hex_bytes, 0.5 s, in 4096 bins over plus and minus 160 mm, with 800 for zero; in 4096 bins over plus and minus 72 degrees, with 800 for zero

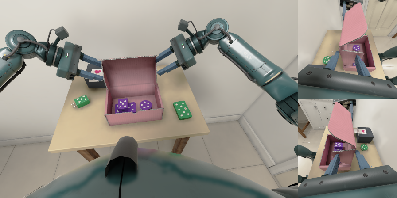R 37 310 421, -82 57 -4, -23 -26 94, 49. L -175 311 392, 80 57 19, 5 25 -97, 49. Base. Head -8 50. Camera 496, 0 77 64, 100 0 0

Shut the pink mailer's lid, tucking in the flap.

7AE6248D48067FC62D8EA7A39DA8CF7FE8059CB8D7800800800800800
